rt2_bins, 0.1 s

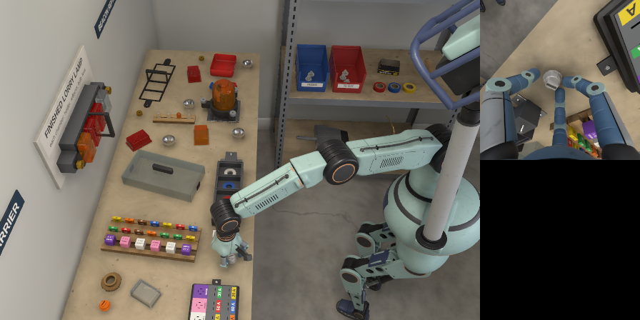R 443 523 27, 1 -1 -100, 68 73 0, 31, tips 0 -43 147, 12 7 147, -12 7 147. Base. Camera 62 1111 1323, 32 -57 -76, -87 -50 0

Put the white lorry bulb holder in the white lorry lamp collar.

0 128 128 128 128 128 128 213 128 128 128 128 128 128 128 128 128 128 128 128
